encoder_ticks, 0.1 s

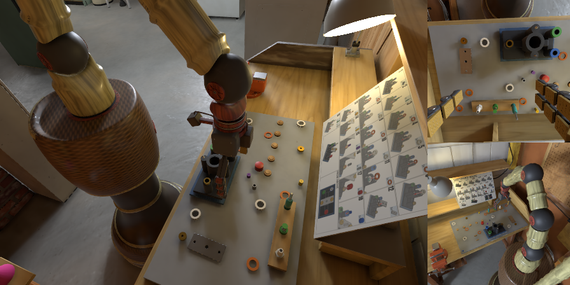R joints 53 14 32 90 0 44 -14, 367 -451 1018, 0 0 -100, 64 77 0, 132. Torso joints 294. Base. Camera 244 -775 1522, 17 65 -74, 94 -34 -8
2654,2210,2412,3073,2047,2545,1893,132,294,0,0,2048

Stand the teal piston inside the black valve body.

2635,2263,2403,3022,2047,2552,1913,92,294,0,0,2048
